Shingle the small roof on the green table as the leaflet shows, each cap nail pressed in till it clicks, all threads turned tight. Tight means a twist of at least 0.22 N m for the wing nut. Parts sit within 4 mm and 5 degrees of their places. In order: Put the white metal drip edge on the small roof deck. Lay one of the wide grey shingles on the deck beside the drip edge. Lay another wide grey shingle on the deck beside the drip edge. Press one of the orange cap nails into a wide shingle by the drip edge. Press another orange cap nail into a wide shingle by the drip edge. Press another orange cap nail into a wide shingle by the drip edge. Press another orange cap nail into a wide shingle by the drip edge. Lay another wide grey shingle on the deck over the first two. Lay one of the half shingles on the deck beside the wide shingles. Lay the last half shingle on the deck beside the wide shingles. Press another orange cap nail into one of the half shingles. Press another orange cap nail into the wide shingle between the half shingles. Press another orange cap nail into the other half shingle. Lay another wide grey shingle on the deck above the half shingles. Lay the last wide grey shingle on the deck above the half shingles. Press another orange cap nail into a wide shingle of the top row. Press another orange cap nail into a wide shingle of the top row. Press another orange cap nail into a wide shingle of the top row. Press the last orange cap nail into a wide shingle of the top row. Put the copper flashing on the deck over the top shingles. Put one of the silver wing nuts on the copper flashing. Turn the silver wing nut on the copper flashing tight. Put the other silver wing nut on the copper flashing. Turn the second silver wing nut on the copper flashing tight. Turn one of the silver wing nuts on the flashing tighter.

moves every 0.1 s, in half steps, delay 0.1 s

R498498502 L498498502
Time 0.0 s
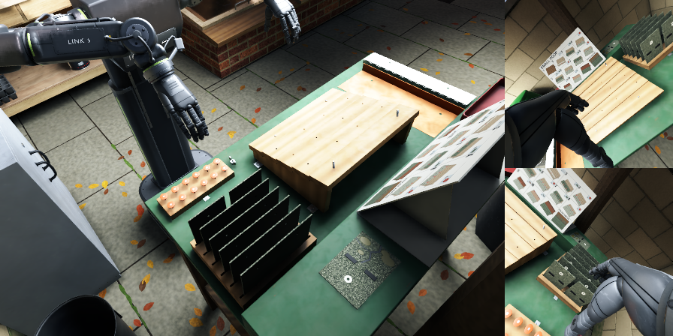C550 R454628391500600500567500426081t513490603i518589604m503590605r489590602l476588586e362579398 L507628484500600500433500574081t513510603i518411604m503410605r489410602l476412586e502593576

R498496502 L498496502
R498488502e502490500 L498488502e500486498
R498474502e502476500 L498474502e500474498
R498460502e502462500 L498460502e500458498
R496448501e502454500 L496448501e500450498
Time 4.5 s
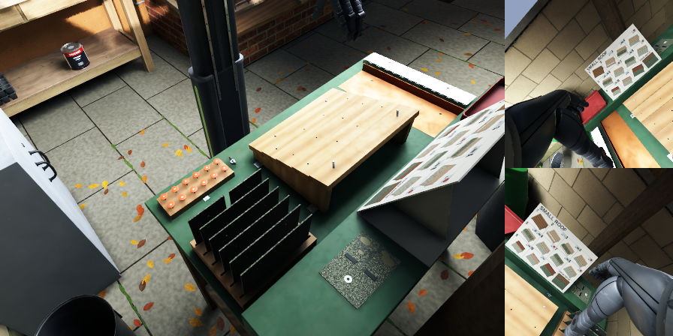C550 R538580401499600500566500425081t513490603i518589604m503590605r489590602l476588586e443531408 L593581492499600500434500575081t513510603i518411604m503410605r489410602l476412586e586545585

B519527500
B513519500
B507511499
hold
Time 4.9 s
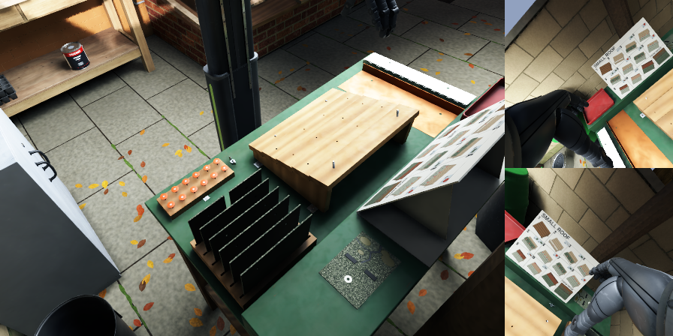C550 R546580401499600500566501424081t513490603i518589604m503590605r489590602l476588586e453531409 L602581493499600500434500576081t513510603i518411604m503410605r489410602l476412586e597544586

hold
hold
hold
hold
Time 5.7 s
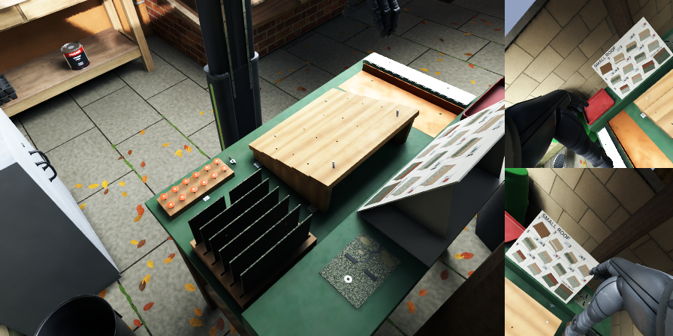C550 R546580401500600500566500424081t513490603i518589604m503590605r489590602l476588586e454531409 L601580493500600500434500576081t513510603i518411604m503410605r489410602l476412586e597545586

hold
hold
hold
hold
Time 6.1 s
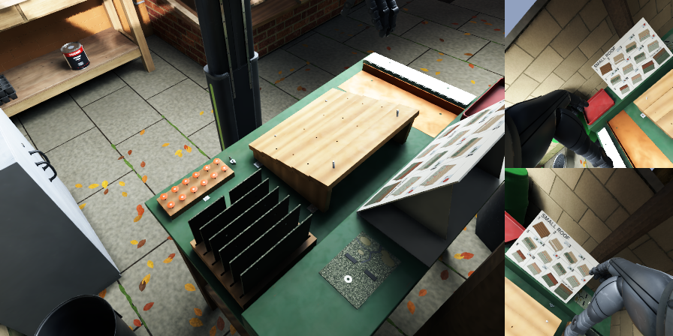C550 R546580401500600500566500424081t513490603i518589604m503590605r489590602l476588586e454531409 L601580493500600500435500576081t513510603i518411604m503410605r489410602l476412586e597545586

L502504500500496502500
L513514499501486506500
L530534494503472513500
L551558491506456520500e516494465
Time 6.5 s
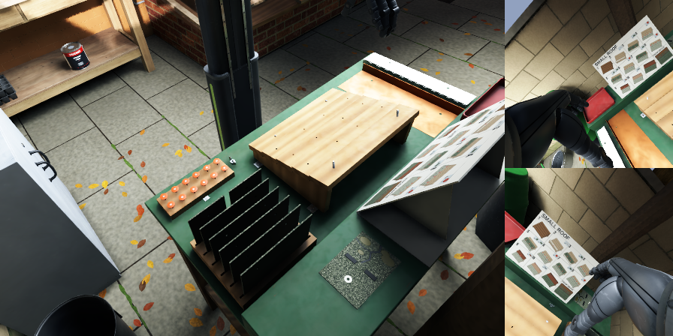C550 R545580401500600500566500424081t513490603i518589604m503590605r489590602l476588586e454531409 L603583493496600500430497571081t513510603i518411604m503410605r489410602l476412586e597544585

L568586489509440525500e523496452
L583616494511426525500e528506439
L592644500514414522500e532514429
L595670515517404516500e534528420
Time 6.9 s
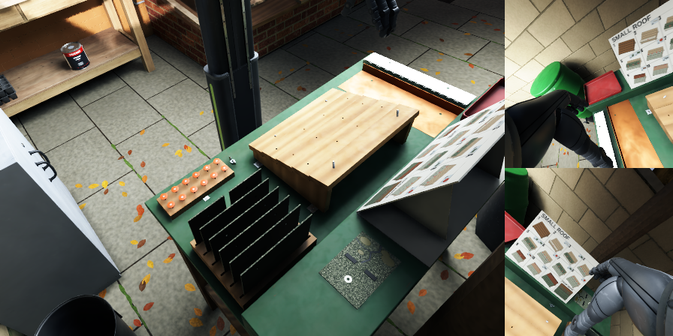C550 R546580401500600500566500424081t513490603i518589604m503590605r489590602l476588586e454531409 L616600491481598502409481538081t513510603i518411604m503410605r489410602l476412586e602545576

L592690529519400508500e534542411
L582702547521402499500e531556407
L568706560521408488500e526572412
L553700573520416482500e520586420
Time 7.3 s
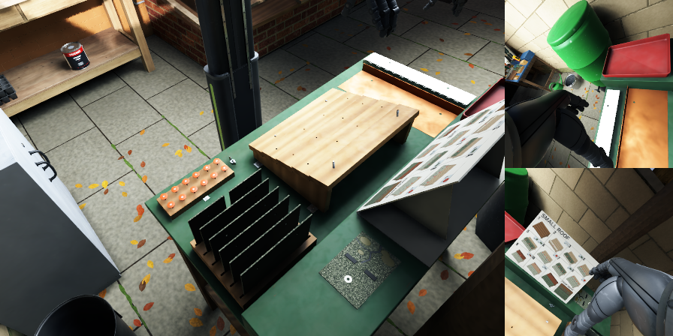C550 R546580401500600500566500424081t513490603i518589604m503590605r489590602l476588586e454531409 L631633497476597501405477481081t513510603i518411604m503410605r489410602l476412586e607553561

L537688582519426478500
L522666585518436475500
L509638578516450475500
L502606564511462478500
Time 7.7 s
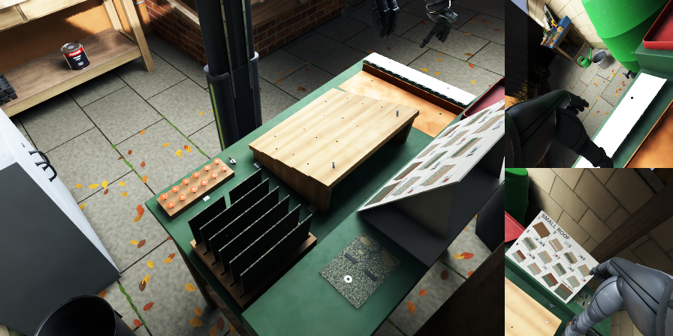C550 R546580401500600500566500424081t513490603i518589604m503590605r489590602l476588586e454531409 L636663511487599505418492444081t513510603i518411604m503410605r489410602l476412586e608567551

L498572547508476483500
L498540528505486489500
L497516514
hold
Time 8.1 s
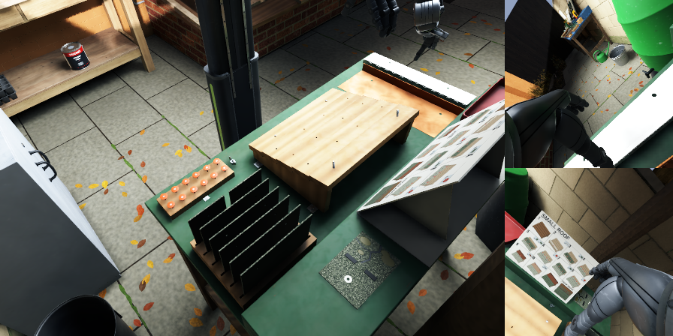C550 R546580401500600500566500424081t513490603i518589604m503590605r489590602l476588586e454531409 L637672517494600508424500435081t513510603i518411604m503410605r489410602l476412586e608574548

hold
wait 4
L496496501
hold
hold
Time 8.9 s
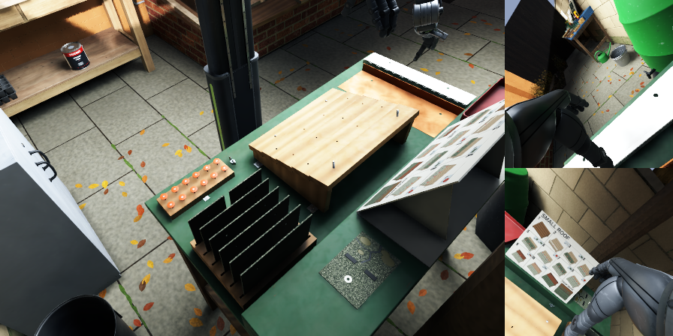C550 R546580401500600500566500424081t513490603i518589604m503590605r489590602l476588586e454531409 L636672517494600508424500434081t513510603i518411604m503410605r489410602l476412586e608574548

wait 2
R495508495500500498500
R488528481505498497500e484532488
R475560457510496492500e466564478
R455598435513496489500e443600471
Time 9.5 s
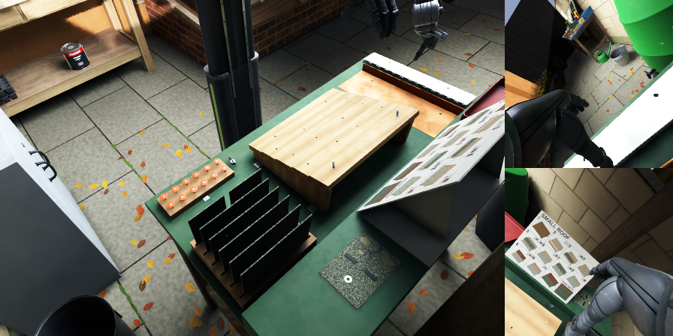C550 R545582400501600501566501425081t513490603i518589604m503590605r489590602l476588586e452535408 L636672517494600508424500434081t513510603i518411604m503410605r489410602l476412586e608574548

R429634412511498486500e415620475
R395664403509500488500e394630488
R358682401504502493500e375630507 L496498501
R328686410498504498500e366614529
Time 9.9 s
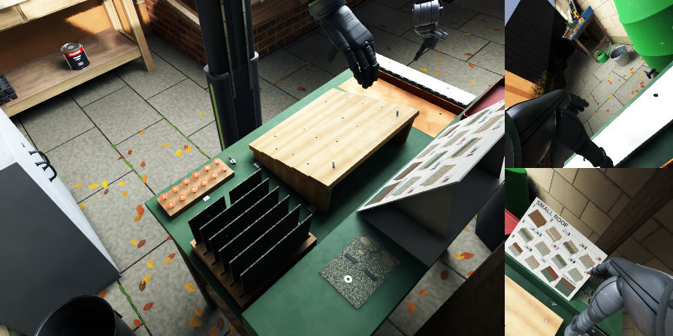C550 R533605385508599508567501426081t513490603i518589604m503590605r489590602l476588586e435556405 L636672517494600508424500434081t513510603i518411604m503410605r489410602l476412586e608574549

R307674428491506504500e369590546
R303650448488504510500e379560555
R321618466487502513500e402536554
R359584481489500514500
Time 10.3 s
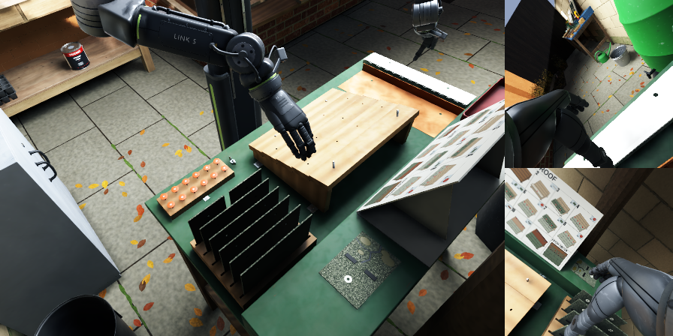C550 R502634373506600504565500424081t513490603i518589604m503590605r489590602l476588586e414568413 L636672517494600508424501434081t513510603i518411604m503410605r489410602l476412586e608574549

R410548490
R456520496497500505500
R485506501
hold
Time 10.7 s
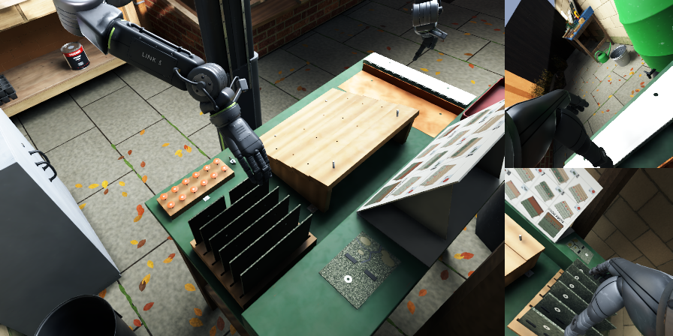C550 R487642370501600500566500425081t513490603i518589604m503590605r489590602l476588586e408569417 L636672517494600508424501434081t513510603i518411604m503410605r489410602l476412586e608574548

hold
hold
hold
hold
hold
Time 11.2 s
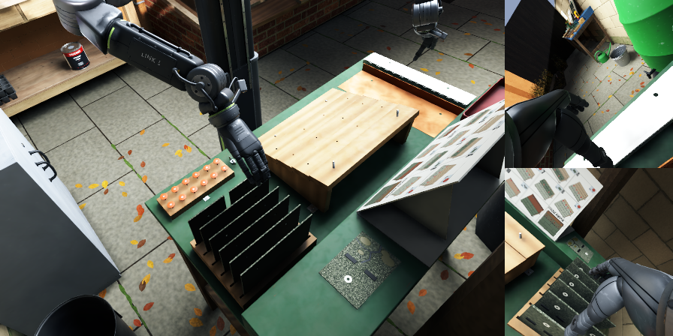C550 R487642370500600500566500424081t513490603i518589604m503590605r489590602l476588586e408569417 L636672517494600508424501434081t513510603i518411604m503410605r489410602l476412586e608574548

R499496504
hold
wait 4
Ri501500500r500489501l500497502
Rm501500500r500467495l501480506
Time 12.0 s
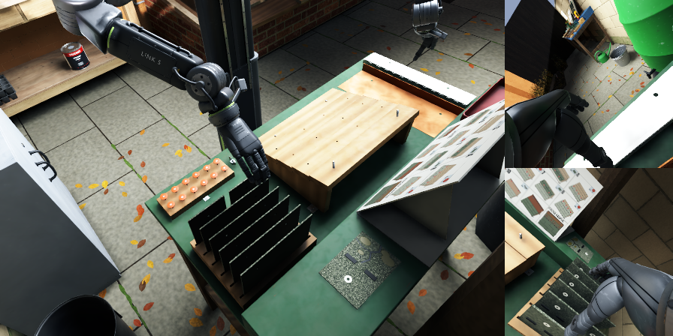C550 R487642371500600500566500424081t513490603i518589604m503590605r489590602l476588586e408568417 L636672517494600508424501434081t513510603i518411604m503410605r489410602l476412586e608574548

Ri502500500m502500500r501448474l505453495
Rr502457457l506448471
Rr502477462l504466461
Rr500496479l501491470
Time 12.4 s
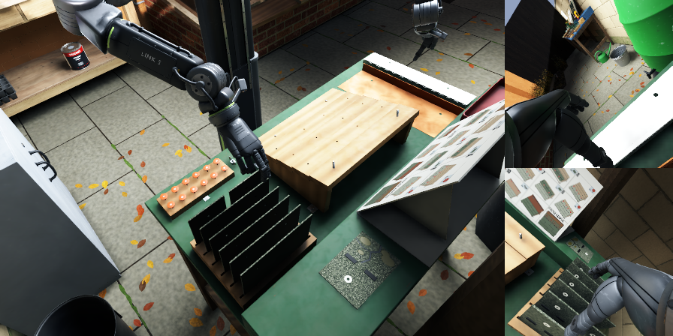C550 R487642371500600500566500424081t513490603i520589604m505590605r491535570l482535573e408568417 L636672517494600508424501434081t513510603i518411604m503410605r489410602l476412586e608574548

Rr500499495l500500488
Rr500500498 Lt500499500i500501500m500501500r500501500l500501500
Rr501500498l501500498 L500508502t500497501i500502501r500502500l500501501
L500522502t500499500r500501500l500499500
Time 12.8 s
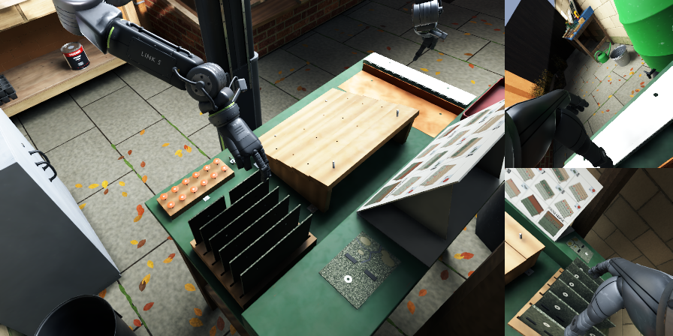C550 R487642371500600500566500424081t513489603i520589604m505590605r491534559l482532552e408568417 L636672517494600508424501434081t513510603i518412604m503411605r489410602l476413586e608574548

Rr500500498 L500546502m500501500r500501500l500501501
Rr500500498l500500499 L500568500l500501500e487554475
L500580500498500500500e483566474
L498586500e477572474
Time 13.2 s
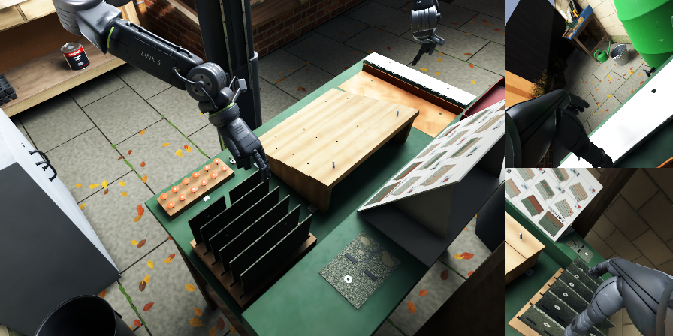C550 R487642371500600500566500424081t513489603i520589604m505590605r492534556l482532551e408569417 L636681517494599508424500434081t513509603i518413605m503412605r490412602l477415587e606581545

L498578502e476568478
L497566503e476560480
L499550504
L500534502
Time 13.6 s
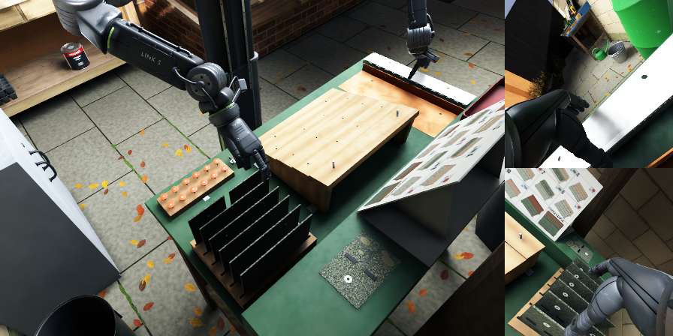C550 R487642371500600500566500424081t513489603i520589604m505590605r492534556l482532550e408568417 L636694517494600507425500434081t513509603i518413605m503412605r490412602l477416588e602592541

L500520502
hold
hold
Lt500497501i500501500m500501500r500501500l500502501
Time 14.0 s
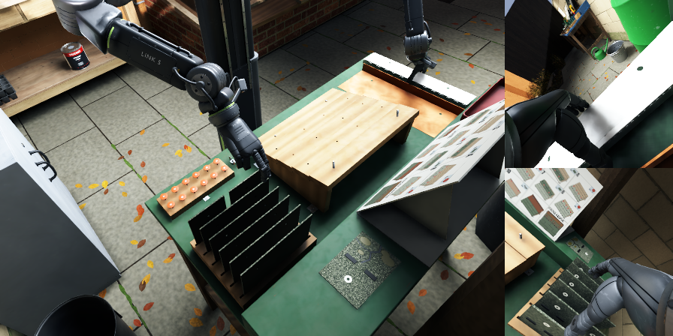C550 R487642371500600500566500424081t513489603i520589604m505590605r492534556l482532550e408568417 L636697517494600507425500434081t513509603i518413605m503412605r490412602l477416588e601594540

Lt500489501i500507500m500507500r500507500l500507503
Lt500485501i500512500m500512500r500512500l500505502
Li500512500m500512500r500512500l500505502
Lt500499500i500501500m500502500r500505500
